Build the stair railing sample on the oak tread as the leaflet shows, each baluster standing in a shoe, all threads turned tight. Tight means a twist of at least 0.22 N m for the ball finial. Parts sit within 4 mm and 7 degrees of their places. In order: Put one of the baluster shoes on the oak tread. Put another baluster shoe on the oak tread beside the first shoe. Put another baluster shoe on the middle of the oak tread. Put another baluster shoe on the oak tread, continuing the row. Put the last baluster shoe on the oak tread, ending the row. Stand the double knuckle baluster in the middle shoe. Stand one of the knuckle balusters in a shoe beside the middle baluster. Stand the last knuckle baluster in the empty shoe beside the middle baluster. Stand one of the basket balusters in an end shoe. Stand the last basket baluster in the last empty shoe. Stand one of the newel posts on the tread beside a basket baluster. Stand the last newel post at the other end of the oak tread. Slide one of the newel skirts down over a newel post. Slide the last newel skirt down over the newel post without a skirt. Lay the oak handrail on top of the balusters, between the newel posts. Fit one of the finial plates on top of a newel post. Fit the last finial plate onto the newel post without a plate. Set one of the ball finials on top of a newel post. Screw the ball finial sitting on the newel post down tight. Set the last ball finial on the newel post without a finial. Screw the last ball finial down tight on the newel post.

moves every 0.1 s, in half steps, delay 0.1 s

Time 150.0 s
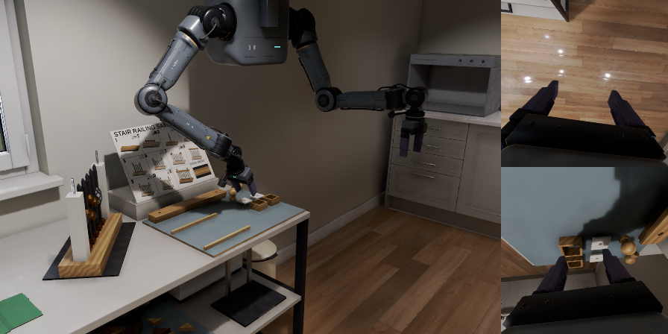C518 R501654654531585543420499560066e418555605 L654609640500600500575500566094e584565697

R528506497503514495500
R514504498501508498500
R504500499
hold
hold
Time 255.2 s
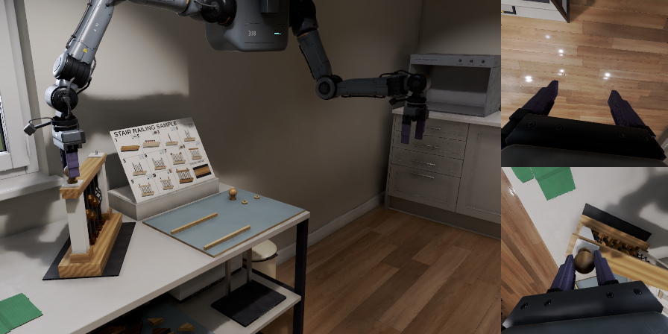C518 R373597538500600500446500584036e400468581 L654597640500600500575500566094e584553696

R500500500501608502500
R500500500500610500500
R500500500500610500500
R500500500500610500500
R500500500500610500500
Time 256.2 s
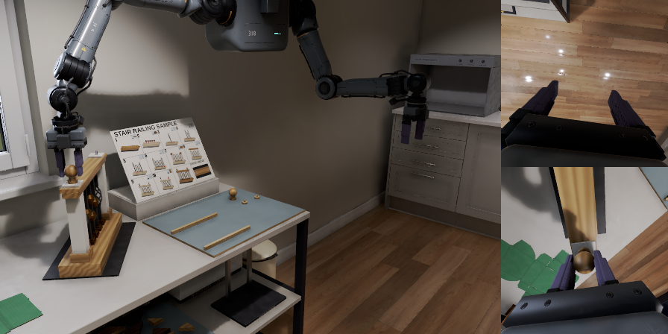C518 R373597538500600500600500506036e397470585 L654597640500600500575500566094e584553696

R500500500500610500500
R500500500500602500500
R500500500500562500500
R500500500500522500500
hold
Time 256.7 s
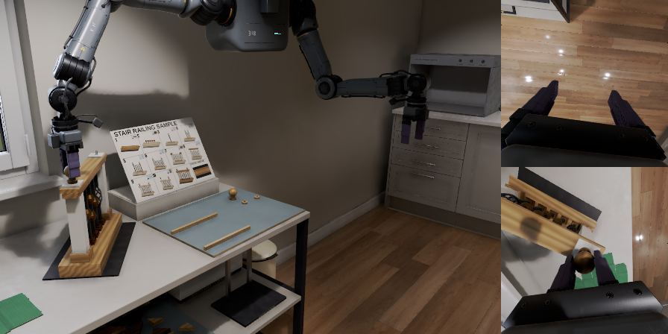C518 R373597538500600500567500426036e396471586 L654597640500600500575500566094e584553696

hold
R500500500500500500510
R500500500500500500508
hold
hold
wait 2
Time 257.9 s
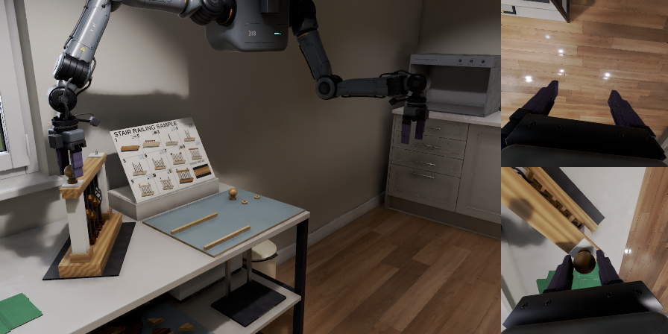C518 R372597538500600500591500458044e396471585 L654597640500600500575500566094e584553696

R500500500500398500500
R500500500500398500500
R500500500500396500500
R500500500500396500500
R500500500500398500500
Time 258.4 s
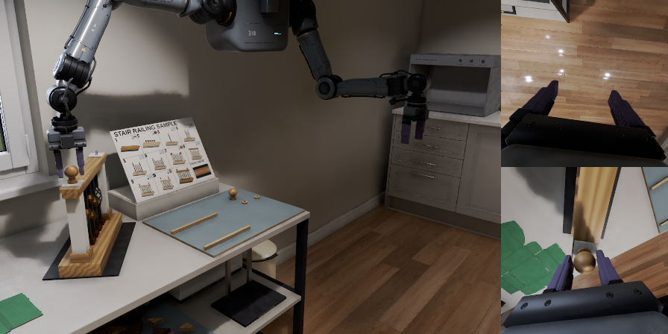C518 R373597538500600500585499552044e398470584 L654597640500600500575500566094e584553696

R500500500500398500500
R500500500500398500500
R500500500500398500500
R500500500499396498500
R500500500499396498500
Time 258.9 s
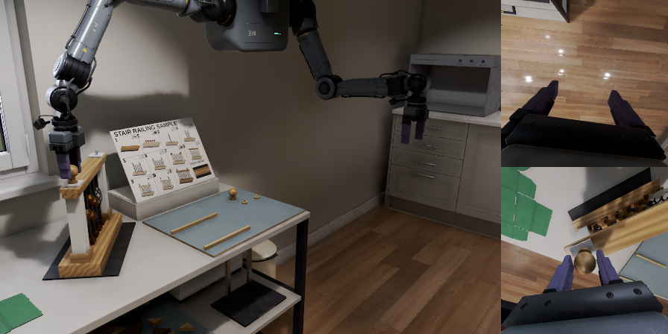C518 R372597538500600501505499600044e399469582 L654597640500600500575500566094e584553696

R500500500500398500500
R500500500500398500500
R500500500500398500500
R500500500498398501500
R500500500499396498500
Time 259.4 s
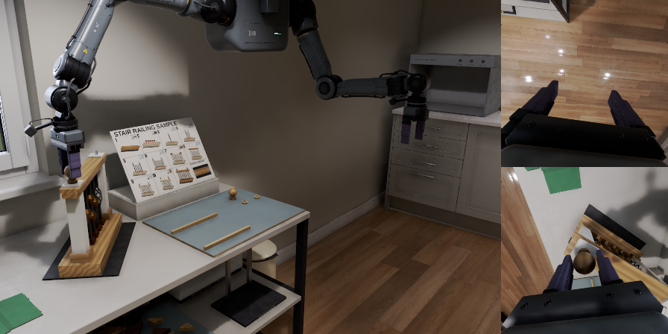C518 R372597538500600501420499559044e401468580 L654597640500600500575500566094e584553696

R500498500499398498500
R500498500500398500500
R500500500500398500500
R500502500500398500500
R500500500500396500500
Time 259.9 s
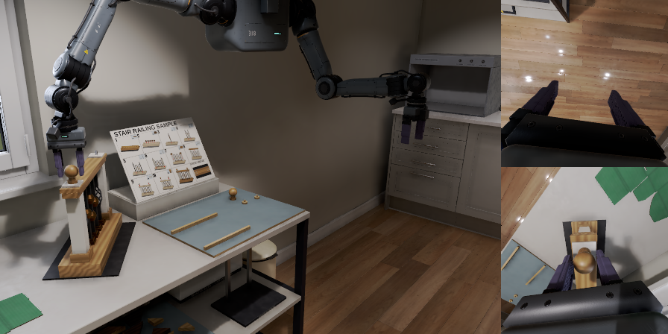C518 R372597538500600501406500466044e404467578 L654597640500600500575500566094e584553696

R500500500499398498500
R499500498499406498500
R499500498500440500500
R500500500
hold
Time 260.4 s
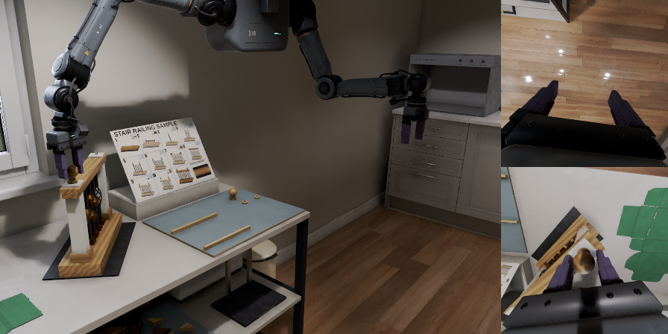C518 R373597538500600501455500411044e406467575 L654597640500600500575500566094e584553696

R499500502500500500482
R500500500
hold
hold
hold
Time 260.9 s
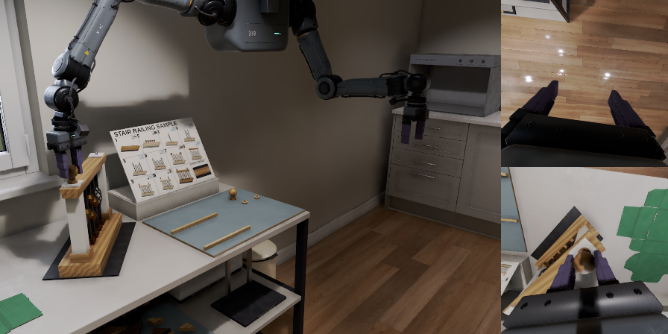C518 R373597538500600501455501411036e407467575 L654597640500600500575500566094e584553696

hold
R500500500500508500500
R500500500500544500500
R500500500500584500500
R500500500500602500500
R500500500500604500500
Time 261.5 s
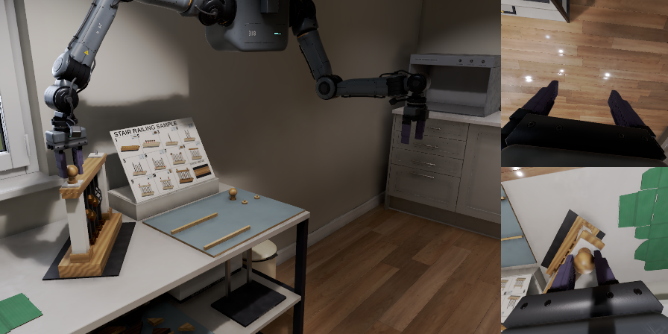C518 R373597538500600500422500438036e404467577 L654597640500600500575500566094e584553696

R500500500500604500500
R500500500500602500500
R500500500500602500500
R500500500500604500500
R500500500500604500500
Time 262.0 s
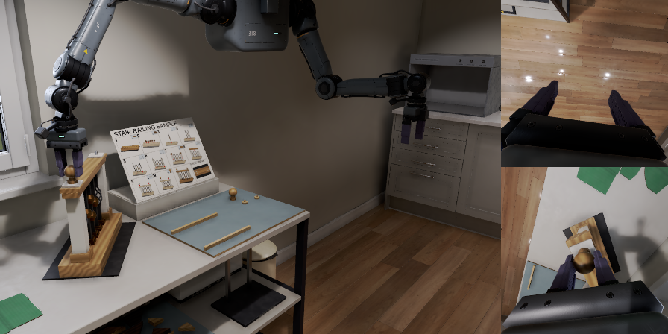C518 R373597538500600500402500521036e402468579 L654597640500600500575500566094e584553696

R500500500500604500500
R500500500500604500500
R500500500500604500500
R500500500502604499500
R500500500502604499500
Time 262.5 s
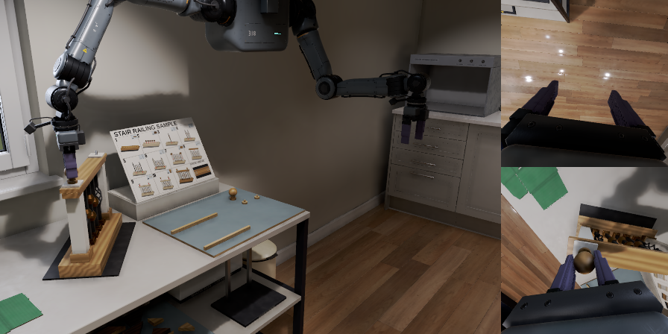C518 R372597538500600500474500596036e399469582 L654597640500600500575500566094e584553696

R500500500500604500500
R500500500501604502500
R500500500502604499500
R500500500502602499500
R500500500500602500500
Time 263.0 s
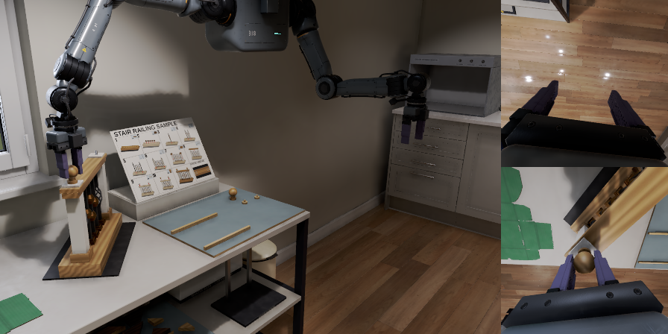C518 R372597538500600500566500575036e398469584 L654597640500600500575500566094e584553696

R500500500500604500500
R500500500500604500500
R500500500500604500500
R499500498500604500500
R499500498500600500500
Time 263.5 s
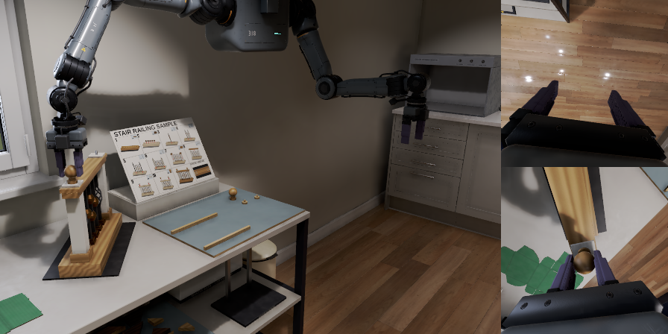C518 R372597538500600500599500487037e397470585 L654597640500600500575500566094e584553696

R500500500500568500500
R500500500500532500500
R500500500500514500500
hold
hold
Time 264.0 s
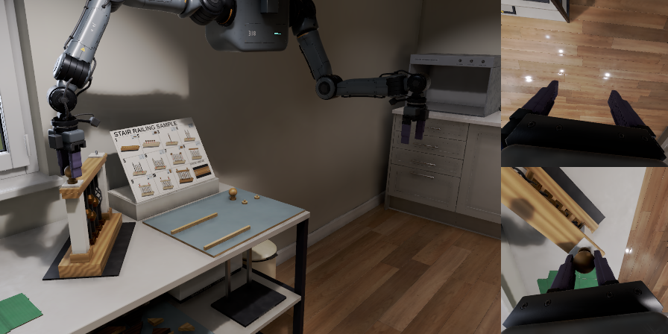C518 R372597538500600500585500448036e396471585 L654597640500600500575500566094e584553696

R500500500499502498514
hold
R502500499500502500500
hold
R500500500
